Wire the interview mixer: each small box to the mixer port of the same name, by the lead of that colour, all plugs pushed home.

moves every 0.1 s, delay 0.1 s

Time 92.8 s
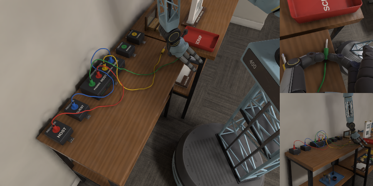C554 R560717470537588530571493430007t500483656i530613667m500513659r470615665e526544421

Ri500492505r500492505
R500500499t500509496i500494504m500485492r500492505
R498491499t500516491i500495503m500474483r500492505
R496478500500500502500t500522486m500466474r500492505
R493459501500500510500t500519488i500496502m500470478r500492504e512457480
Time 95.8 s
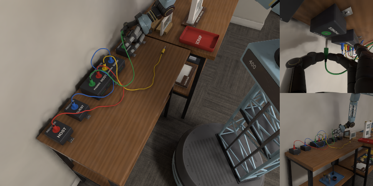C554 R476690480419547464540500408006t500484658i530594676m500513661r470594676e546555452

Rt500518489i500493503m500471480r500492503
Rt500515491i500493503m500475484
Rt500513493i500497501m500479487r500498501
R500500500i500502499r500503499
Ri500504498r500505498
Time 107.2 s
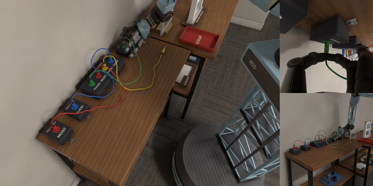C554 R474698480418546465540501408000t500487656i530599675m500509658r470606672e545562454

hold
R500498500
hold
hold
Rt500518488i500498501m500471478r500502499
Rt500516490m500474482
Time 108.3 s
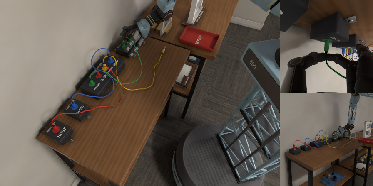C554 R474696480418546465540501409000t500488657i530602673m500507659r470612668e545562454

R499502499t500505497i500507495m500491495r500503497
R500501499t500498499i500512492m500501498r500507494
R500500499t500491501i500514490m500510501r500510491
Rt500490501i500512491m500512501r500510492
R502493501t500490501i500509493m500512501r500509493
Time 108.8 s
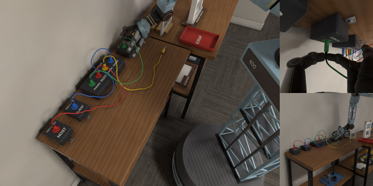C554 R474696480418546464540501409007t500483657i530617663m500513659r470620661e545561454

R507485502t500495501i500506495m500506501r500506495
R512469499t500498500
R517453492500499500500
R509451477m500499500
R496463458500498500500
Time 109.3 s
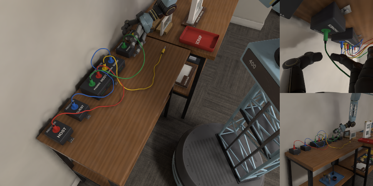C554 R479682478418546465540501409022t500476658i530624657m500522660r470626656e548545449

R481480444500497500500r500499500e491471474
R474492440500496500500r500499501e487481475
R473498440499496500500
R472500441499497500500r500502498
R471502441500497500500r500501499
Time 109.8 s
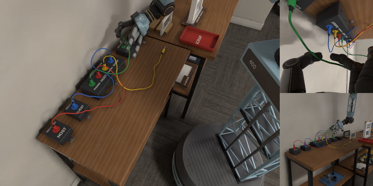C554 R469674450420545461545501411021t500476658i530625657m500521660r470624657e542535436

R471504441500497500500
R468510446500497500500
R465520453500497500500
R467530468
R473538485500499500500
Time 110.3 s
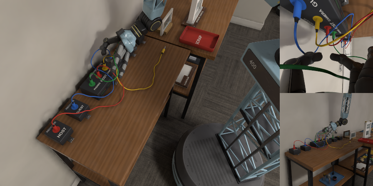C554 R453680422422545457549501413021t500476658i530625657m500521660r470624658e530540425

R482536497
R489530500
R495518500
R499508500t500501500
hold
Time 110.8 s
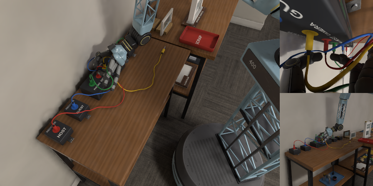C554 R446694420422545456550501413021t500476658i530625657m500521660r470624658e525552426

R501500501500500499500
Re502500503
hold
hold
hold
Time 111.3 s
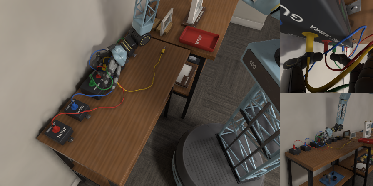C554 R446694420423546456550501413020t500477658i530625657m500521660r470624658e526552426

hold
R500499500t500502500m500498500
R500499501t500505500m500495500
R500498501m500495500
Rt500504500m500495500
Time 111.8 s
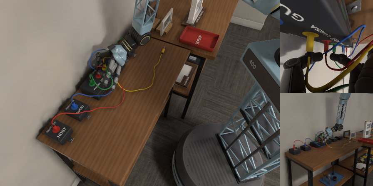C554 R446694420423546456550501413015t500480658i530625657m500518660r470624658e526552426

Rt500504500m500495500
R500500499m500495500
R500501499t500504500m500495500
R500502499t500504500m500495500
R500504500t500505499m500499499
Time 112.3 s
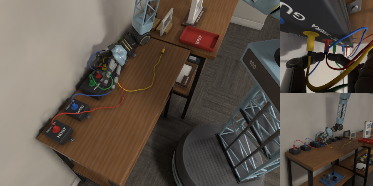C554 R446694420423546456550501413004t500484659i530625657m500511661r470624658e526552426

R500507500t500501499m500499499
R500509500t500506496i500497503m500489494r500499500
R500510499t500514491i500495505m500477486r500497503
R500510499t500521485i500493506m500467475r500494505
R501511499t500523483i500492506m500465471r500493505
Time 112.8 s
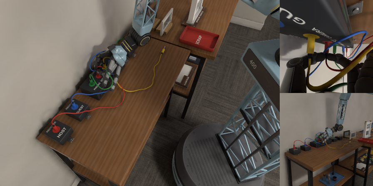C554 R446695420422545456550502413002t500485657i530622660m500510660r470620661e525553427

Rt500523484i500492506r500492506
Ri500492506m500465472r500492506
Ri500492505r500492505
R502511500499500499500i500492505r500494504
Ri500492505
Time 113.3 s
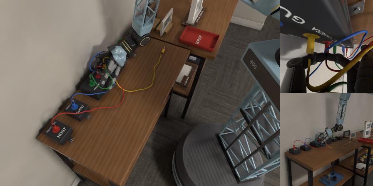C554 R446695420422545457550502413000t500486657i530608669m500509659r470607671e525553426

Ri500492505r500496502
hold
Ri500496502
Rr500496502
Ri500498501r500496502
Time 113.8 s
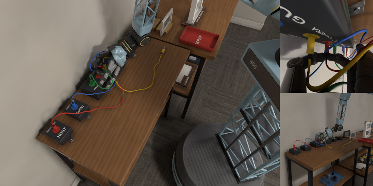C554 R446695420422545456550502413000t500487656i530599675m500509659r470602673e525554426

R502508500t500518490i500503498m500470479r500499500
R503503500t500499506i500513492m500493501r500512493
R502500500t500476514i500516490m500524513r500518489
R501499499t500468514i500518488m500534513r500518488
R502494500t500466510i500515489m500537511r500511491
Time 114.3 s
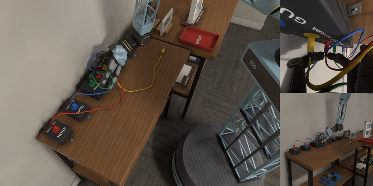C554 R446695420423546456550501413034t500470669i530615665m500527671r470616664e525552426

R509486504t500482504i500510492m500518504r500507494
R522474509500502499500t500494501m500505501r500505496
R537465513501504497500
R547463512502508493500t500503498r500504496
R553468508503512489500t500502498
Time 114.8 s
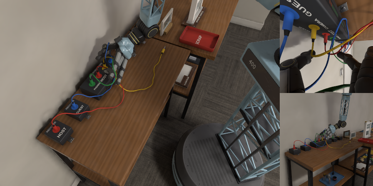C554 R460682425422550462544500410068t500453673i530624657m500545675r470623658e533536425

R556476503504516486500
R559483498504518484500
R560488494504518484500e519454469
R555493492504516486500t500499501e515464472
R545497492503511489500
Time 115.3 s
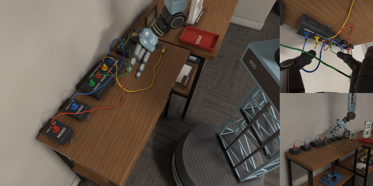C554 R489673426429570489516500401067t500454671i530624657m500545675r470621660e543511412

R534500492501506493500r500504497
R523500494r500510492
R514499495r500515487
Rr500518485
Rt500502500r500523480
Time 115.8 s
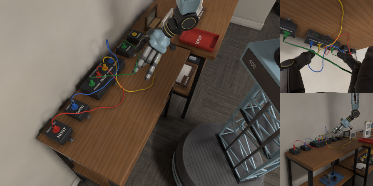C554 R498674425433574496507501400069t500452672i530624657m500545675r470610669e544508407

Rr500525477
Rr500526475
Rt500502500r500527474
R505499499499496501500r500528473
R506500506498498501500r500528471
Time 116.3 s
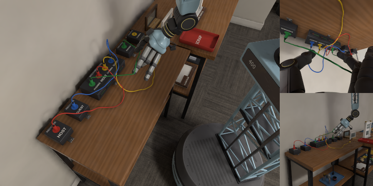C554 R498674426433575498505502400066t500456673i530624657m500545675r470615665e544508407

R514500514498501502500r500528471
R528500520498504503500t500498500r500528470
R540499524499507503500r500526470
R545499527499508504500t500497499r500523474
R540500533499510504500t500498500r500495506
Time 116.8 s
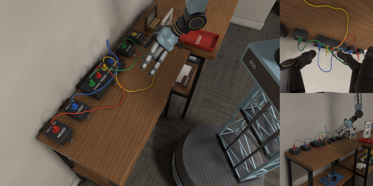C554 R514673438431572509489501401067t500454672i530624657m500545675r470636645e546509414

R535503533500512503500t500499500r500491510
R533501533500513503500r500490511e511508525
R531501533501514503500e511508524
R528501533501514503500r500496504
R523502530501513502500
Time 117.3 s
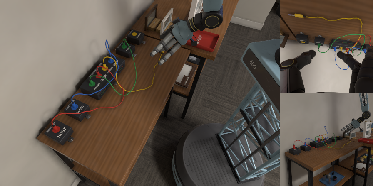C554 R528674454431569524468500405068t500453672i530624657m500545675r470625656e551514427

R518501526500511502500
R513501520500508501500
R508500514501505501500
R503500506
R501500501500501500500
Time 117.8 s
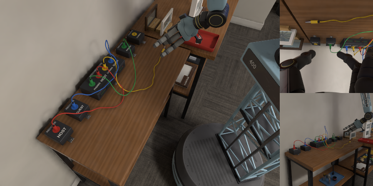C554 R534674464433567532457500410068t500453672i530624657m500545675r470625657e553516431

hold
hold
hold
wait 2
R500503502501497497500t500502498m500499498
R499506504503493493500t500505493m500495493
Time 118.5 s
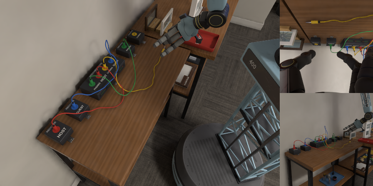C554 R534675464434568532457501410067t500454672i530624657m500544674r470625657e553516431

R499511507504488488500t500508488m500492488
R499514509505483484500t500510488m500491488
R499514509506481481500t500509491m500491492
R499513509506481480500t500506496m500490497
R498511508506482480500t500503499m500494499
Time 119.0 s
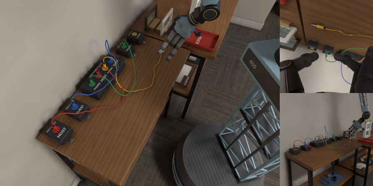C554 R534682468447582522488518402039t500468657i530624657m500530660r470625657e548515424

R499511508506481480500t500502501m500495500
R499511508506481480500t500504502m500496500
R498511507506481480500t500503501m500499500e486502484
R498511506507482480500t500507498i500498501m500493496r500498502e486504484
R498511506507482480500t500501500i500500499m500499500r500499500e485506485
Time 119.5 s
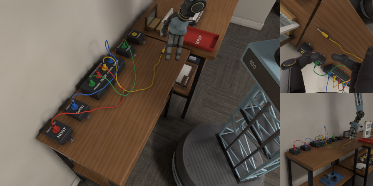C554 R533688472471594518529526408028t500472657i530624658m500524659r470625657e541516416

R498512505506481480500t500502501i500501499m500500501
R498511505506482481500t500504499i500499501m500493498r500499500
R499511505506484483500t500500501i500501500m500501500r500504497
R498509504505486485500t500501500m500502501r500503497e490509494
R498509504505486486500t500499501e483514487
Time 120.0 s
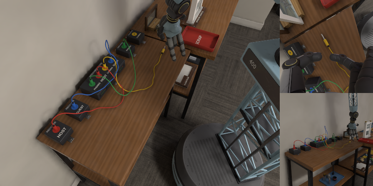C554 R533694475495597522563521425023t500475658i530624657m500522659r470620661e535521412

R498510504505486486500r500505496e472522475
R498511503505486486500e463529464
R498512503505486485500e459537456
R499513505506484483500r500505496e458545451
R499515505506483482500e460551448
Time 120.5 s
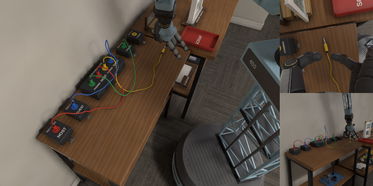C554 R533700478512594532584507447025t500475658i530625657m500523660r470623658e518536394

R499515504506484484500r500501498e465553449
R499516504505488488500e474548461
R500518503503493493500e484535480
R501517503r500501500e492522496
R501510502501500499500r500500501e497510501
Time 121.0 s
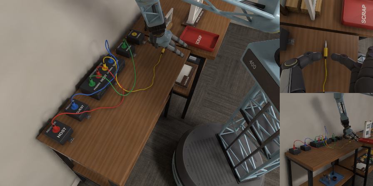C554 R533708480522588541593494463025t500474658i530625657m500523660r470625656e507556380

Rr500500501
R500499499500500500500
hold
hold
Rr500502498
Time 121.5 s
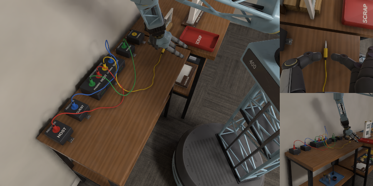C554 R533709480523588541593494463025t500474658i530625657m500523660r470623659e507557380

R500502500500499500500t500504500m500497500r500502498
R501508500500498500500t500505500m500495500
R501513500t500505500m500495500
R501516500500499500500t500504500m500495500
R500515499t500503500m500495500
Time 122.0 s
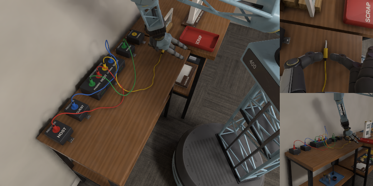C554 R533713480522588542593493465015t500479658i530625657m500518660r470622659e507559383

R501514500t500503500m500495500
R501510500t500504499m500495500
R500505499t500504499m500495500
R500502499t500500499m500498499
Rt500502498i500497502m500494496r500499501
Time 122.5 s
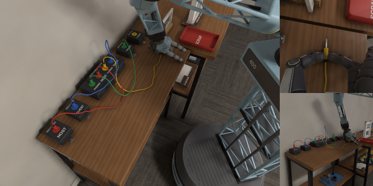C554 R533717480522588542593493465007t500482658i530625657m500513661r470623658e506562385

Rt500505497i500493506m500490494r500495504
Rt500506497i500493506m500489494r500491507
Rt500507497i500492506m500488494
Rt500508496i500492506
Ri500492506
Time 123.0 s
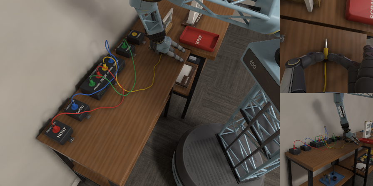C554 R534717480523588541593492465006t500482658i530614666m500512660r470621660e506562384

Ri500492505r500492506
Ri500492505
R498497500t500513493m500480488
R498488501t500520487i500495502m500470477
R497477502500502504500t500523484i500496502m500465472r500492506
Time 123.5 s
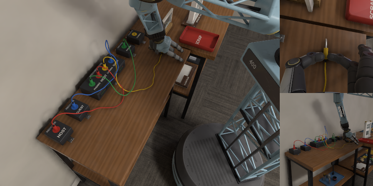C554 R533715480523588541593492465006t500483658i530603672m500512660r470616664e506561383

R498467503496506509500i500495503r500492505e519453522
R499463504492509513500t500521487i500492504m500469477r500492505e527445532
R498464506489511516500t500518489i500494503m500474481r500492505e536442543
R496466506487512518500t500519488m500471479r500492505e544443549
R493467507487512519500t500521485i500498501m500468475r500492505
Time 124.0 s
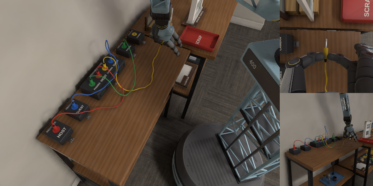C554 R531698481507596526587507451006t500483659i530595676m500512661r470604672e520535400

R492470508487513520500t500523483i500499500m500465471r500492504
R489474508486513520500t500524483m500464470
R488477510486513520500
R486480511486512520500r500497501
R485481512487512520500
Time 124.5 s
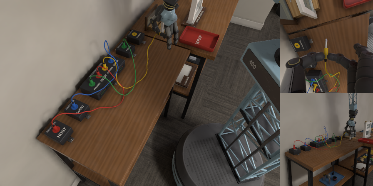C554 R525685485478597506568520430006t500483659i530594676m500512661r470596676e540520420

R484484512487512520500
R482487512486513520500
R480490513486513520500
R479492514487513520500
R478494515487512520500
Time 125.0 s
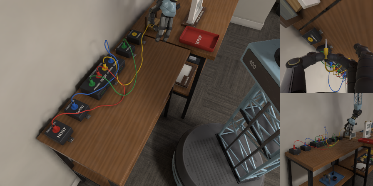C554 R514678492447585493543520412006t500483659i530594676m500512661r470594676e553521436

R478496515487512521500
R476499516487513521500
R475501517487513520500
R473507518487513520500
R472513520488513520500
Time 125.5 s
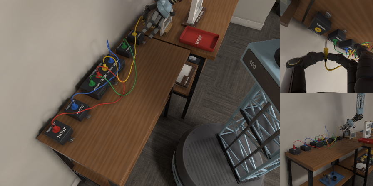C554 R501677500421560491517508402006t500483659i530594676m500512661r470594676e561533452

R473522520491510516500
R476528519495506510500
R482528515
R488523510499501502500t500525482m500463469e499527511
R494513505
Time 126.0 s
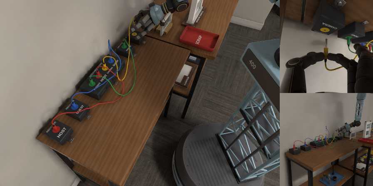C554 R490689509412547494506500400006t500483659i530594676m500512661r470594676e562552463

hold
R500501499m500463471
Rt500522485i500496502m500467475r500496502
Rt500519488i500492503m500471480r500492503
R500500500t500516490m500476484
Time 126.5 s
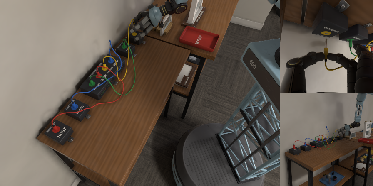C554 R489690509412546495506500400005t500483659i530591678m500512661r470591678e562554463

Rt500514492i500498501m500479487r500498501
R500504500i500503499r500503499
R501508500500500501500i500505498r500505498
R501509500
R500507500
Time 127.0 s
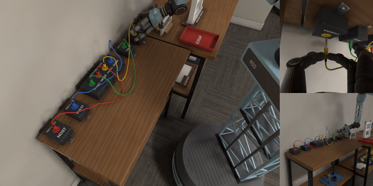C554 R490693509411546495506500400005t500484659i530592678m500512662r470591677e562556464

R500505500i500502499r500503499
R500505499
R500504500
R500504500
R500504500
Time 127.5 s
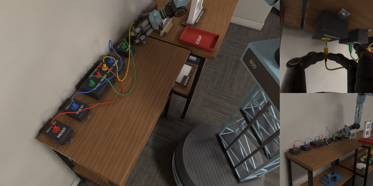C554 R490695509411546495506500400005t500484659i530593677m500512662r470594677e562559465

R500504500
hold
hold
R500500499
hold
hold
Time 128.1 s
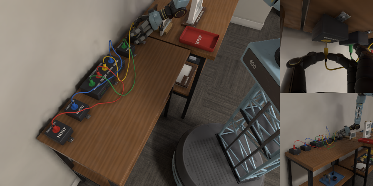C554 R490697509411546495506500400005t500484659i530593677m500512662r470594677e562560465

Rt500516489i500501500m500475483
Rt500518488m500472480
Rt500521486m500468477
Rt500523484m500466473
R500499499t500525482m500463469
Rt500526480m500461467
hold
R500501499
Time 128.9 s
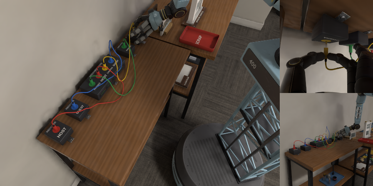C554 R490696509411546495506500400005t500484660i530594677m500512662r470594677e562559465

R500503499
R500505499
R500505499
R500504499
R500504499
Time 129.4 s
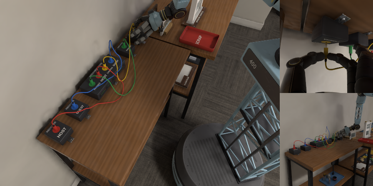C554 R490698509411546495506500400005t500484660i530594677m500512662r470594677e562561465

hold
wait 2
R500501499t500525482i500502499m500463470r500503499
R501500499t500515489i500513493m500477483r500513493
Rt500502496i500520488m500497494r500521487
R500499499t500496499i500521487m500506498r500522486
